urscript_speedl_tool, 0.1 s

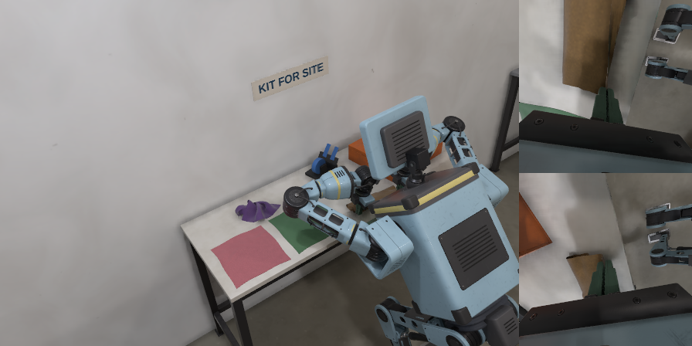R 481 1184 1453, -7 99 14, 42 15 -89, 2. L 280 1184 1350, -8 99 15, 40 17 -90, 1. Base. Camera 1213, -7 56 82, 99 13 0

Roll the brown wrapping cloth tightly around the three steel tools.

speedl(in_tool([0.004, 0.004, 0.020, 0.00, 0.00, 0.00]), a=5) # right
rq_move(255) # right
speedl(in_tool([0.007, 0.001, 0.018, 0.08, 0.05, -0.01]), a=5) # left
rq_move(255) # left
set_base([0.000, 0.000, 0.00])
